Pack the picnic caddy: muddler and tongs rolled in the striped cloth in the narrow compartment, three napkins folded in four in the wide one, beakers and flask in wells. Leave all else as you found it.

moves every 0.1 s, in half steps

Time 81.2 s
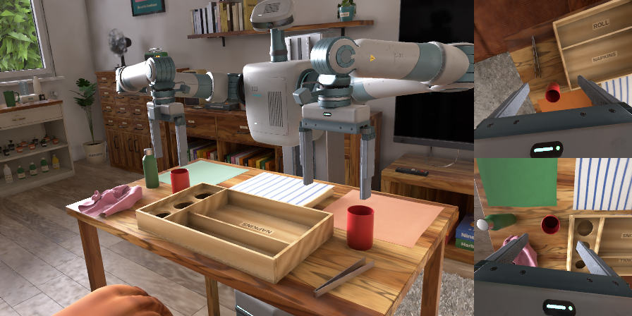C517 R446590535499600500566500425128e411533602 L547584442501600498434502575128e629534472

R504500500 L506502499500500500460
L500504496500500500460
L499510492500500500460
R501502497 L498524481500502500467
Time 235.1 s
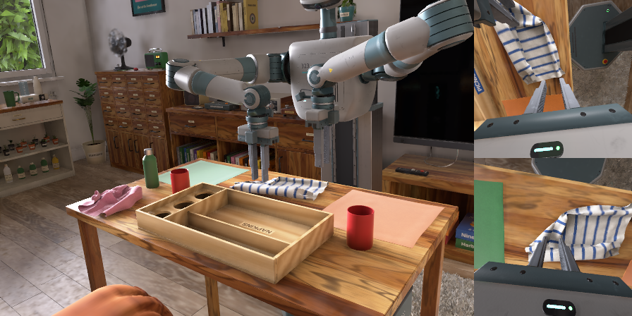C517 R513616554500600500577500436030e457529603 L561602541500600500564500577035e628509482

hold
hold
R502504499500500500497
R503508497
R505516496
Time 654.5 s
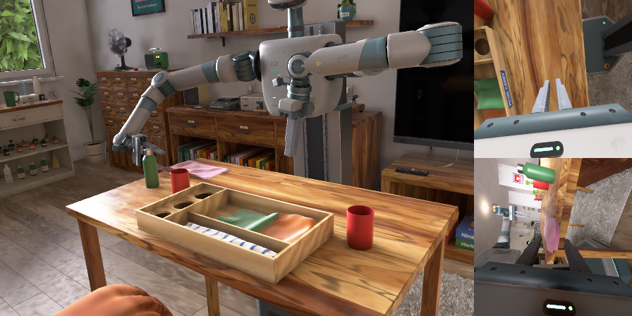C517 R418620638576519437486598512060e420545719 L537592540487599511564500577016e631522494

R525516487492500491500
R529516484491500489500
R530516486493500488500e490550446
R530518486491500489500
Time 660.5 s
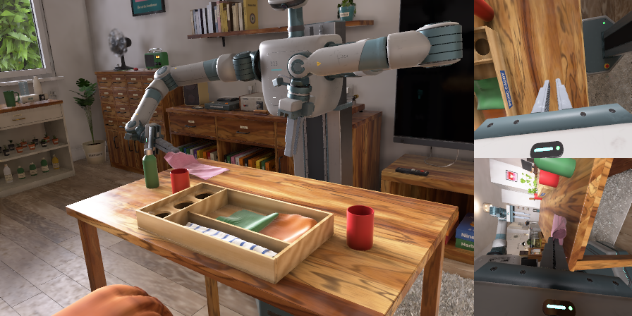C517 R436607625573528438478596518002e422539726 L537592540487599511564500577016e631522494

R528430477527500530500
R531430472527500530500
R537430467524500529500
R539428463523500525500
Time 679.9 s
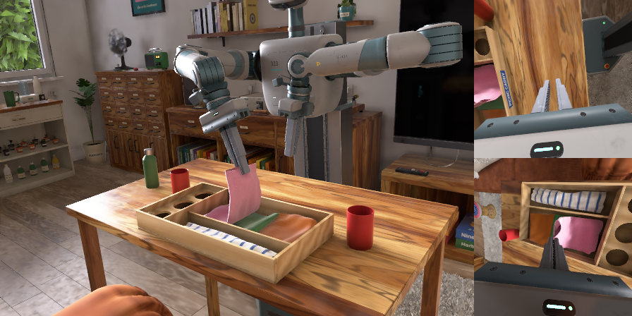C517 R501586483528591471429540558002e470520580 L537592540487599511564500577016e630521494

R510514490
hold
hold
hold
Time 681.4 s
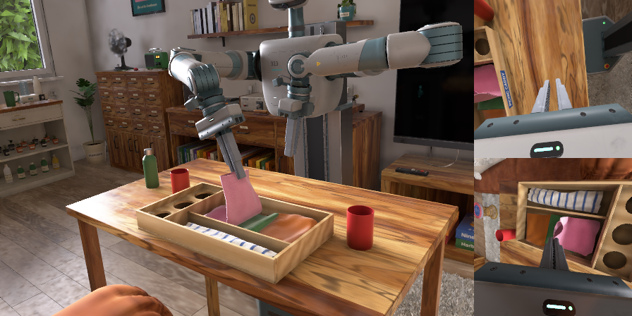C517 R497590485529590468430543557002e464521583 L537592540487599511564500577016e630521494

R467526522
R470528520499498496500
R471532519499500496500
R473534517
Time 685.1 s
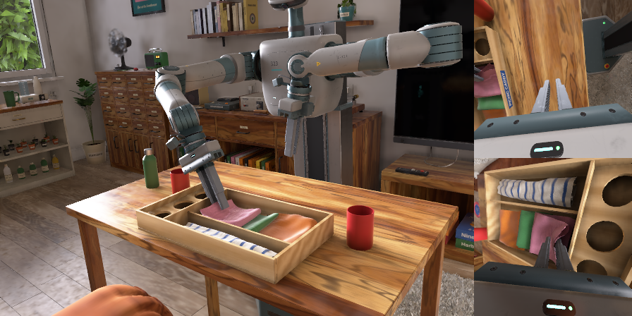C517 R484614494534587465431548554014e449535593 L537592540487599511564500577016e630522494

R497490503
R492482506
R490474510
R489468512
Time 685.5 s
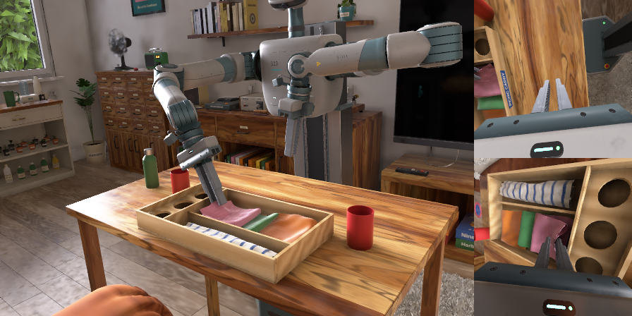C517 R483611496534587465431548554014e447534595 L537592540487599511564500577016e630522494

R489464515
R486460517501500502500
R482454522505500506500
R479446525509500511500
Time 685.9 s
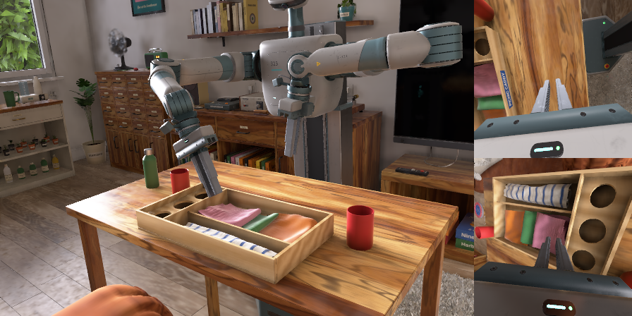C517 R480604499532588466431546555014e444529597 L537592540487599511564500577016e630522494

R477440532516500516500
R472434536518502519500
R469436544519502520500
R465440549521502522500
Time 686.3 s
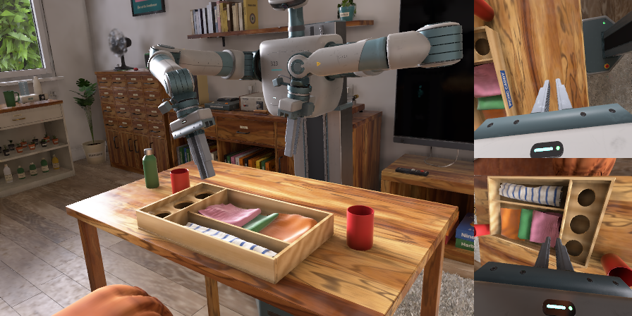C517 R475593505523594474427534559014e445517598 L537592540487599511564500577016e630522494

R463448559519500520500
R460452564519502520500
R458458568518500519500
R458460568518502519500
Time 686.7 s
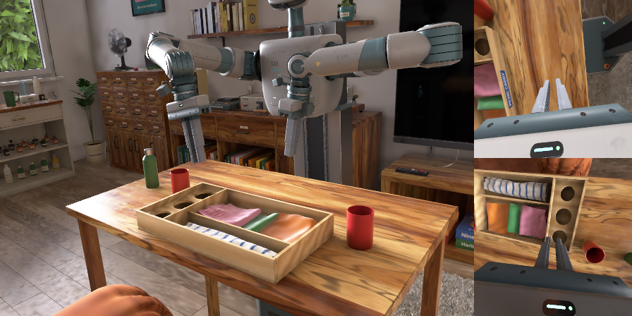C517 R468585516512598484424519562014e444507601 L537592540487599511564500577016e630522494

R461466563517500517500e457450564
R468470555516500516500
R476478538512500511500
R486488524
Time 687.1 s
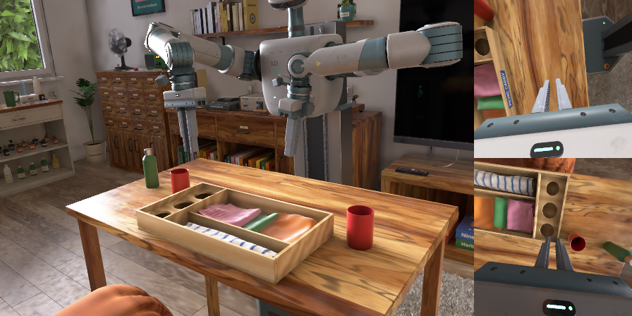C517 R463580525504600491423508564014e444499605 L537592540487599511564500577016e630521494

hold
hold
hold
R502500499
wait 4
R500500497
hold
hold
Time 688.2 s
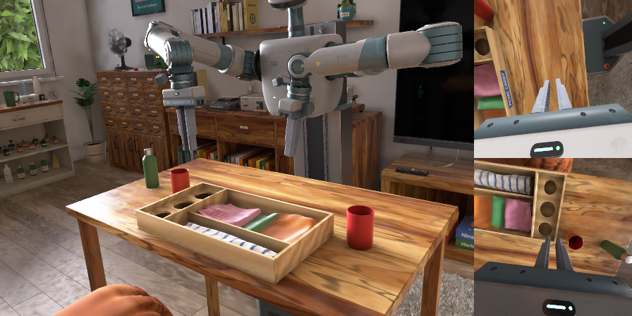C517 R462579526503600492423508564014e443498605 L537592540487599511564500577016e630521494

hold
R500502500501500502540
R498506504503500500540
R490512513504500502540
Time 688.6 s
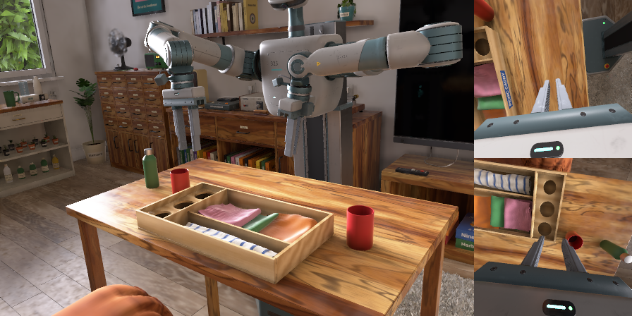C517 R462580526503600493423507564055e443498605 L537592540487599511564500577016e630521494

R482518525504500502528
R471524537505500503500
R466530546507500502500
R462534552508500504500
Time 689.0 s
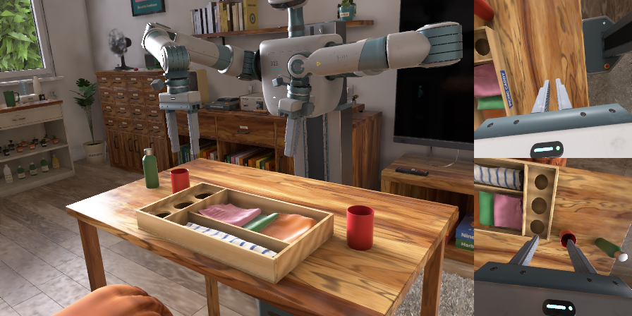C517 R457584532502600496423504564074e440499608 L537592540487599511564500577016e630521494

R462538552508500504500
R466542546
R472548539504500502500
R479550531504500502500
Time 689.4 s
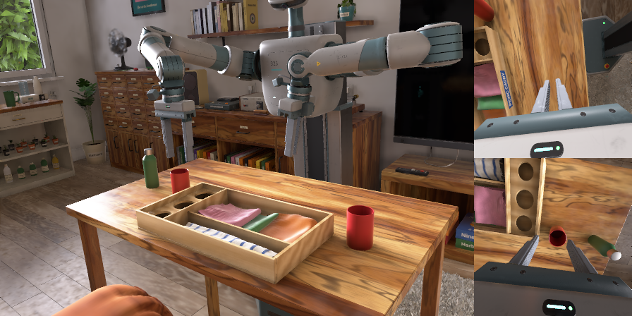C517 R452591540500600499423501564074e435501613 L537592540487599511564500577016e630521494

R487546521
R493536514
R496522508
hold
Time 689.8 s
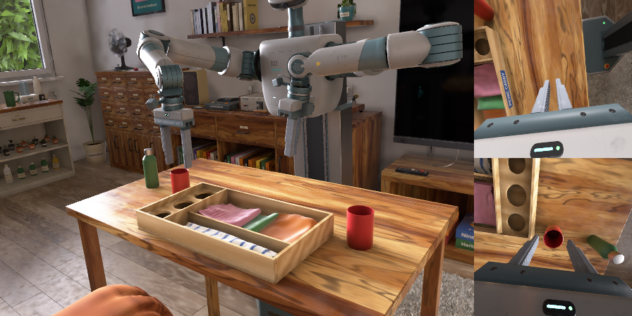C517 R450596542500600500423500564074e433504615 L537592540487599511564500577016e630522494

R500506500
hold
hold
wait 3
R502504499
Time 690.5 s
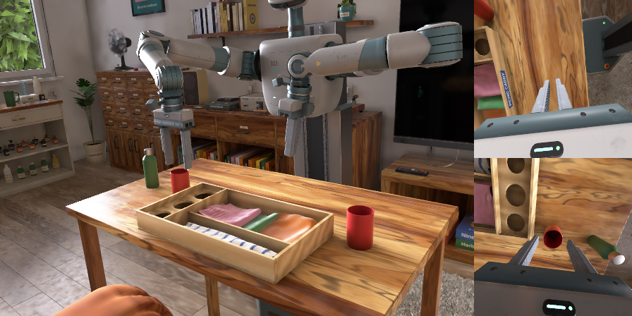C517 R450597542500600500423500564074e433504615 L537592540487599511564500577016e630521494

R502512499
R502520499
R503530500
R503536500
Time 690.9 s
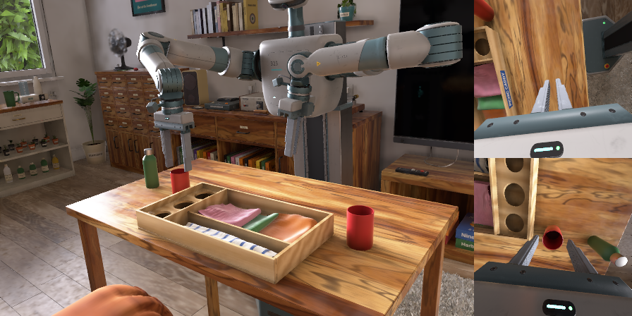C517 R450599542500600500423500564074e433506615 L537592540487599511564500577016e630521494

R503540500
R502540499
R502538499
R502532499
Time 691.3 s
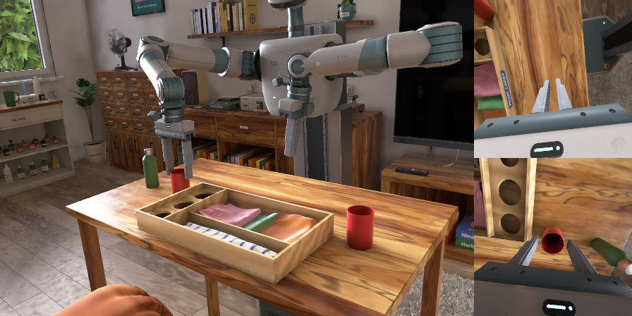C517 R450605543500600500423500564074e432509614 L537592540487599511564500577016e630521494

R502522499e471510540
R502514499e471508540
hold
hold
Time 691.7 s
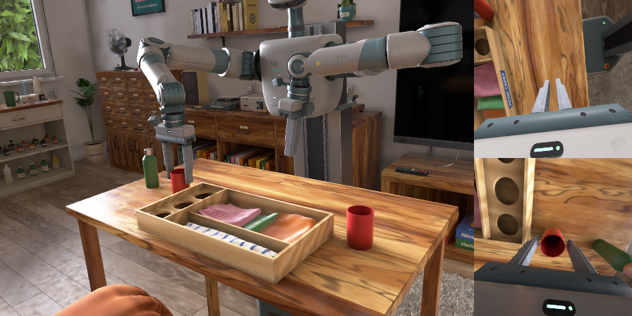C517 R450608543500600500423500564074e433510613 L537592540487599511564500577016e630522494

hold
R502500499500502500497
hold
R502500499500500500497
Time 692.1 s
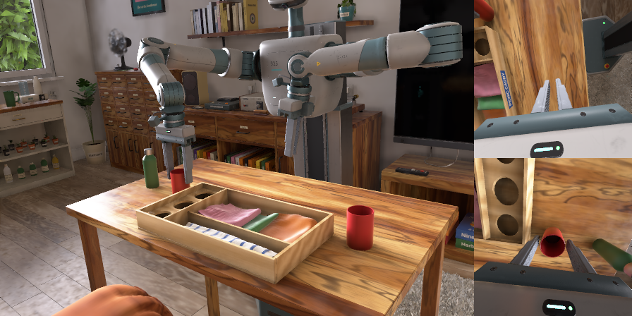C517 R450608543500600500424500565069e433510613 L537592540487599511564500577016e630522494

hold
R502502499500500500497
hold
R502502499500500500497
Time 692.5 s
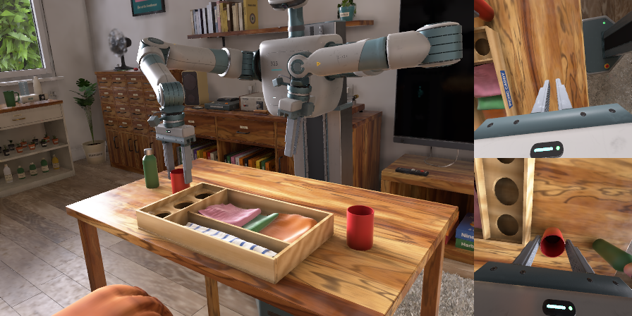C517 R450608543500600500424500564063e433510613 L537592540487599511564500577016e630522494

hold
R502500499500500500497
hold
R504500499500500500497
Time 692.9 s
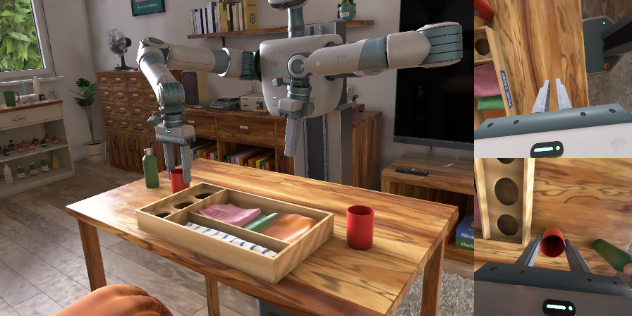C517 R450608543500600500424500564058e432510613 L537592540487599511564500577016e630522494

hold
R504502499500500500497
R502502499
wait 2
R502496499
R502488499
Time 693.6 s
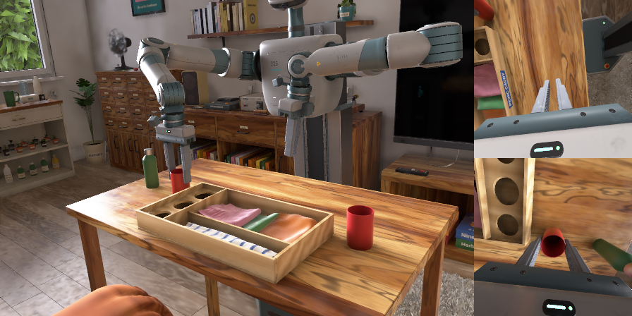C517 R450608543500600500424500564058e432510613 L537592540487599511564500577016e630522494

R502472499500500500497
R503454497
R506440495
R511434491
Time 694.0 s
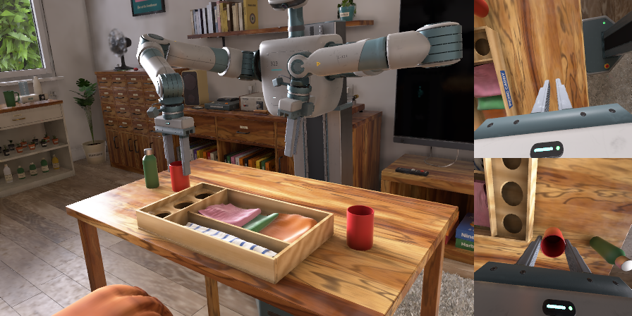C517 R450601542500600500424500564058e433507614 L537592540487599511564500577016e630522494

R521434478
R530438467
R540452454
R546466446
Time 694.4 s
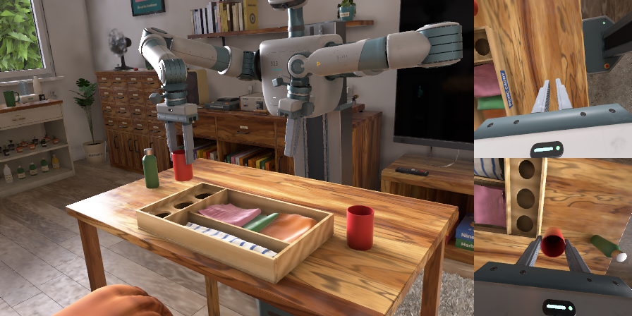C517 R455591537500600500424500564058e436502611 L537592540487599511564500577016e630522494

R553482438
R555494434
R556500433
R553504436e513512481
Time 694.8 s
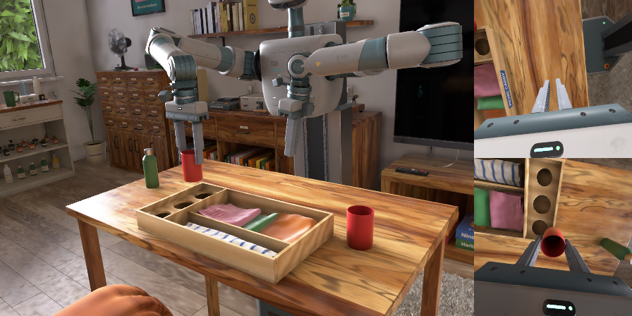C517 R463589527500600500423500564058e445503602 L537592540487599511564500577016e630522494

R548512445e507512489
R540522454
R530530465
R522532474
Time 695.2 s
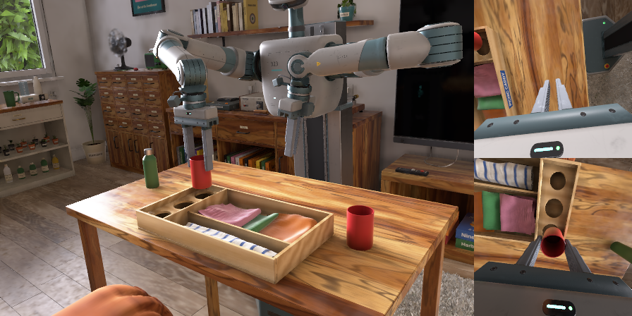C517 R470593520500600500423500564058e452506594 L537592540487599511564500577016e630522494

R513534484
R508532491
R503526495
R500516497
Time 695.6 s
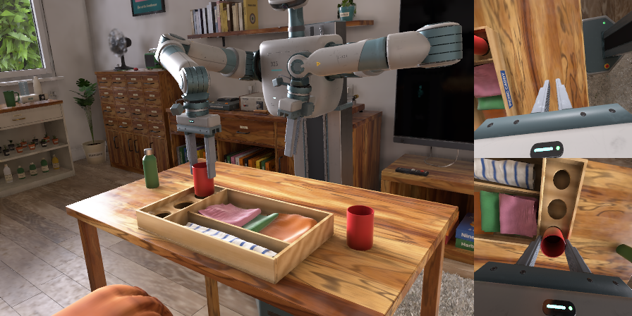C517 R471598518500600500423500564058e454510592 L537592540487599511564500577016e630522494

hold
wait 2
R502502499
R502504499
R502508499
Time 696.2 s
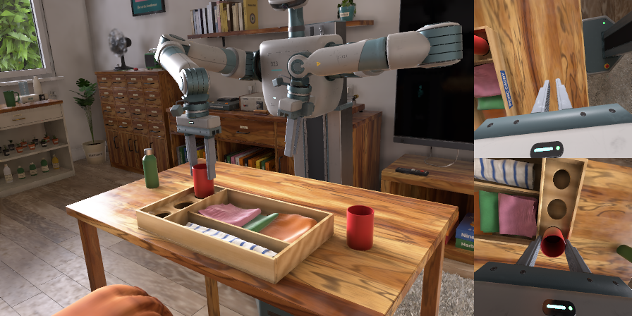C517 R471598518500600500424500564058e454510592 L537592540487599511564500577016e630522494

R502512499
R502514499
R502514499
R502514499
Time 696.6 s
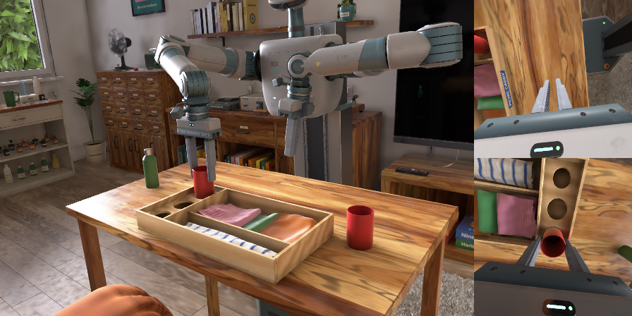C517 R471600518500600500424500564058e453511592 L537592540487599511564500577016e630522494

R502514499
R502512499
hold
R500504497
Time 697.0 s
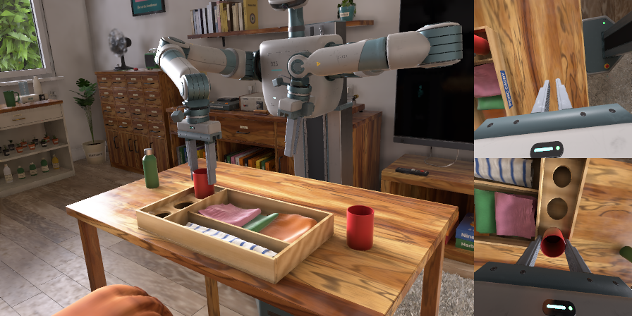C517 R471602518500600500424500564058e453512592 L537592540487599511564500577016e630522494

hold
R500502497
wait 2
R502504499
R502506499
R502512499
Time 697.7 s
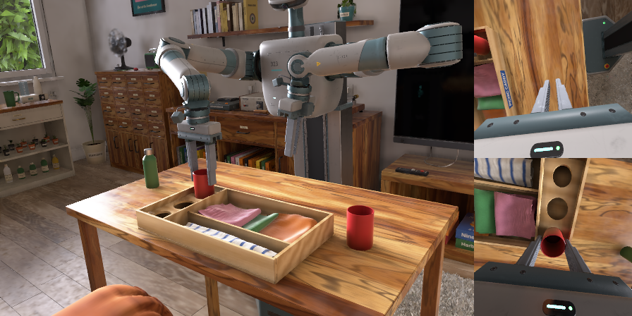C517 R471603518500600500423500564058e453513592 L537592540487599511564500577016e630522494

R502516499
R502520499
R500520497
R500516497
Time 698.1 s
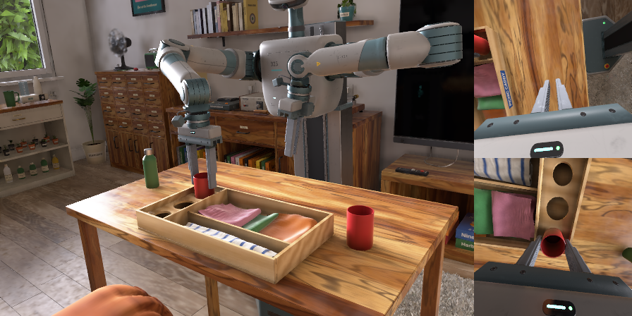C517 R471605518500600500423500564058e453514591 L537592540487599511564500577016e630522494

R500512497
R502508499
R502506499
hold
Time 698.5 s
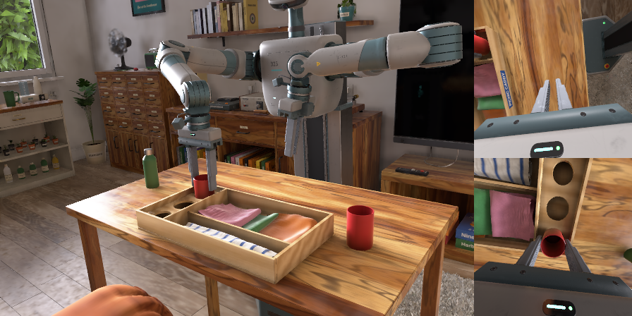C517 R471607518500600500423500564058e453515591 L537592540487599511564500577016e630522494

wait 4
R500504497
hold
R500506497
hold
hold
R502506499500500500514
hold
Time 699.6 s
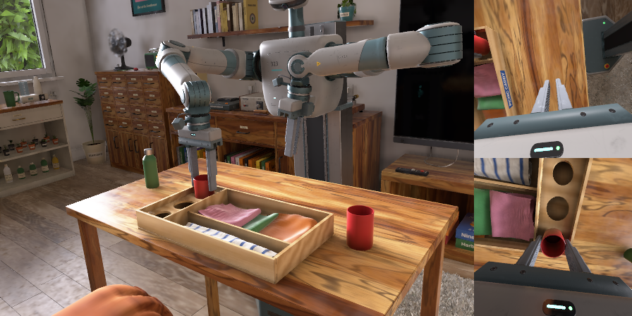C517 R471607518500600500424500564070e453515591 L537592540487599511564500577016e630522494

hold
hold
hold
hold
R500498497 L503502495500502500540
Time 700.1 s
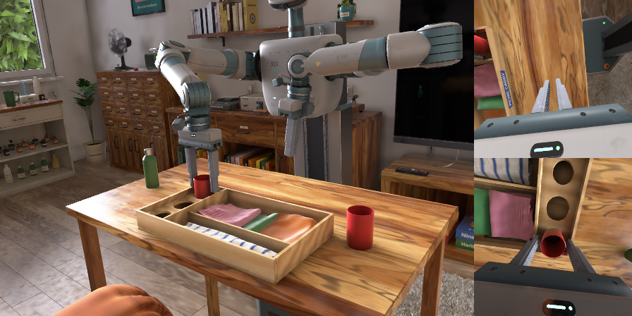C517 R471607519500600500424500564072e453515591 L537592540487599511564500577016e630522494

R500494497 L502502490500504500540
R500484497 L505500481498510501540
R502472499 L510498471496516501523
R502458499 L513496459496524501500
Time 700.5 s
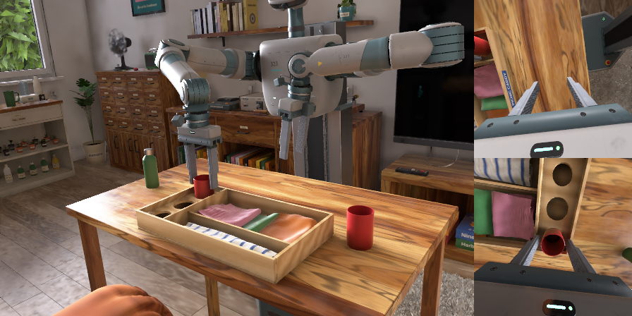C517 R471604518500600500424500564072e453514591 L537591537487599510569501573074e631522495

R502448499 L515494452494528499500
R498444501 L515492443494532499500
R495446504 L516492438493534501500
R489454512 L518494431493536501500
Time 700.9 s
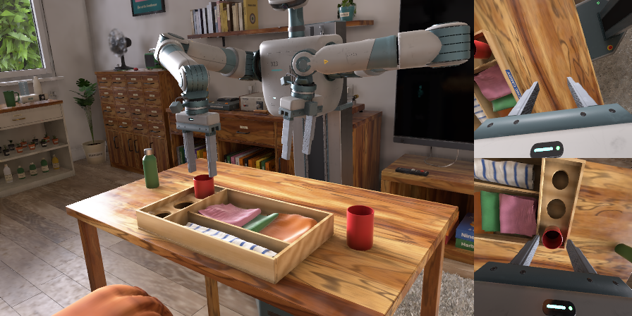C517 R470595519500600500424500564072e453509593 L539590528489599509581503559074e635522495

R483460517 L520494427493538501500e458476493
R476466525 L522494423493540498500
R473470527 L525494420493540498500
R473472530 L524494418493542498500
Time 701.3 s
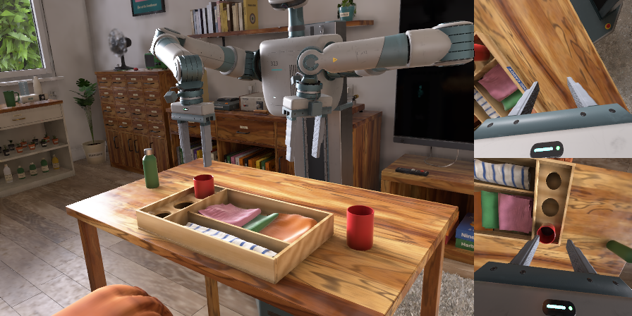C517 R466589523500600499424500564072e450504597 L543589516492599508592505539074e639522496

R470474530 L525494417492540499500
R471476531 L525496417492542499500
R468476534 L525496417493540498500
R463478541 L525498417493542498500
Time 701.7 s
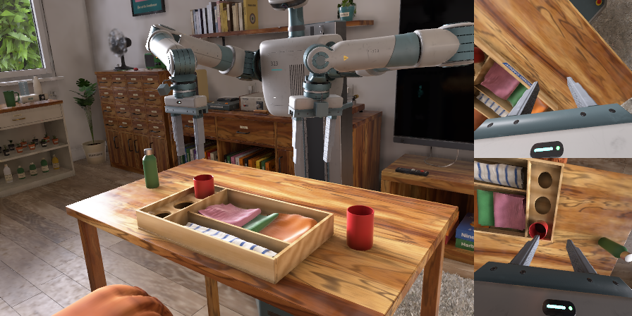C517 R461585529500600499424500564072e445501603 L546587502494600505598505517074e643522497

R456482547 L525500417494540499500e454482488
R449488555 L527502416494542499500e457482489
R443492560e423488605 L528504417496540498500e457480486
R440492562 L529504416496542498500
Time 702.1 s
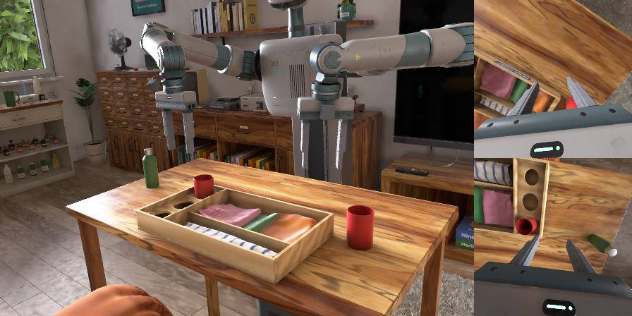C517 R452583538500600499424500564072e438498611 L551587489496600504600504493074e644523498

R437494565 L529504416496542498500
R438494566 L528506415494542499500
R438496566 L528506415496540498500
R438496566 L529508416496540498500
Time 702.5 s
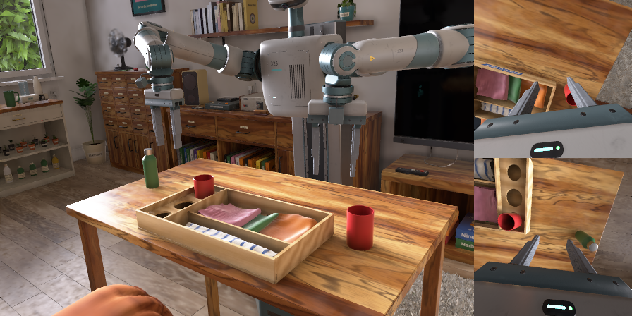C517 R442581549500600499424501564072e431496623 L555588475497600503595503470074e644524498

R438498566 L528508417496540498500
R438500566 L529514422496538498500
R440504565 L527518426496536498500
R442508561 L528524433496532498500e456486487
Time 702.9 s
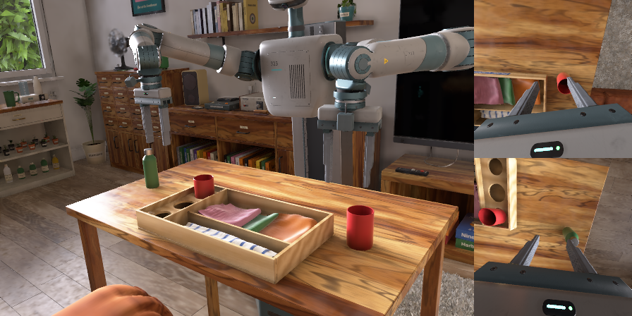C517 R431582560500600499423501564072e424496635 L560589463499600501587502450074e643525497

R445512559 L524526438496530498500
R450512552 L521524447499526498500
R457512546 L517522455499522498500
R469508531e471520575 L512518467500516500500
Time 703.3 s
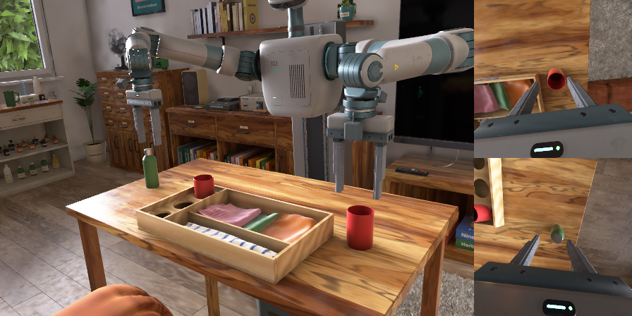C517 R423583569500600500423501564072e420498645 L563593454500600500579500438074e641526497

R482506520 L508512478
R494502508
L503504495500502500500
hold
hold
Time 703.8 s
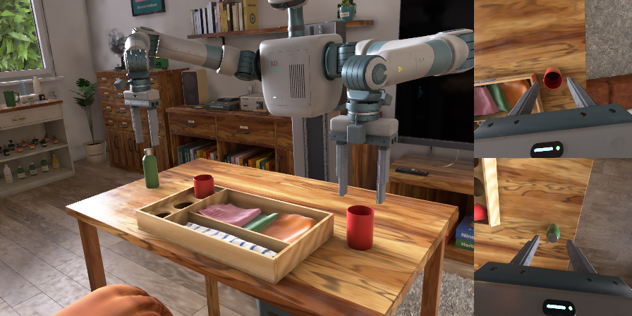C517 R421584571500600500424500564072e419498648 L564594452500600500577500436074e640526496

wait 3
L498504501
R506500498
hold
L499504498500500500500
